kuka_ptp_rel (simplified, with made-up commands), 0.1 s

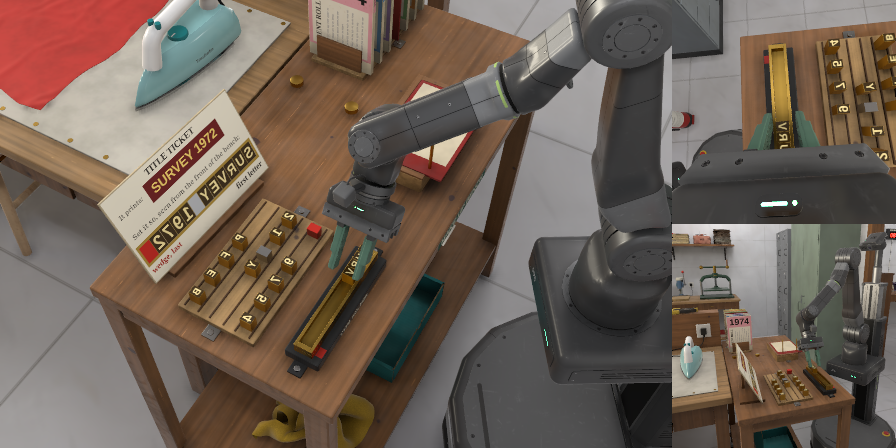R joints 4 25 97 39 49 93, 511 22 74, 27 46 -85, 86 -51 0, 32. Torso joints 361. Base. Camera 533 726 1124, -1 -60 -80, -100 2 -1

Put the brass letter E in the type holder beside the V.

PTP_REL {A1 -0.05, A2 1.48, A3 -2.87, A4 -0.69, A5 1.07, A6 1.13}
